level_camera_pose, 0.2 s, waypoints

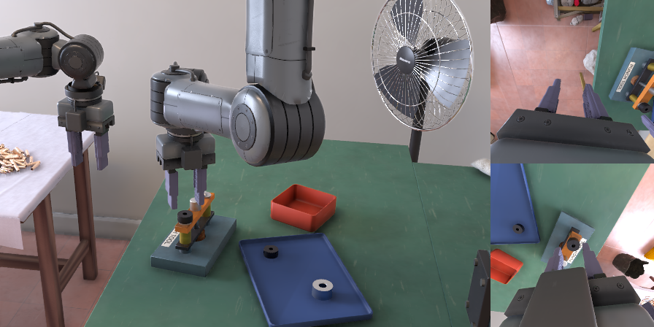R -93 568 1064, -1 100 0, -93 0 -36, 40. L -290 549 1178, 0 100 0, 96 0 -29, 44. Base. Camera 702, 1 42 91, 100 -3 0
R477642516499600500407500464040 L427637545500600500596500471044 B500500500

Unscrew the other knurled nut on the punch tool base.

R476643516499600500404500471040 L428637545500600500596500471044
